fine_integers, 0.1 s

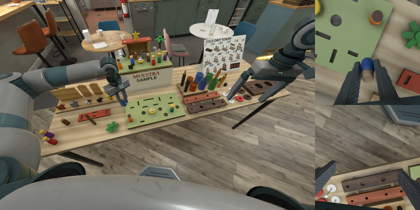R 479 -352 280, 0 0 -100, 0 100 0, 128. L 526 270 105, 0 0 -100, -79 61 0, 27. Base. Camera 129 8 639, 60 7 -80, 11 -99 0
47931,-35222,28032,-4,-31399,14,12800,52609,27009,10515,13793,-28171,-21,2664,0,0,0

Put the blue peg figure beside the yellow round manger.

47926,-35220,28032,5,-31408,4,12800,51951,19975,8681,13780,-28189,79,1673,5,3,2
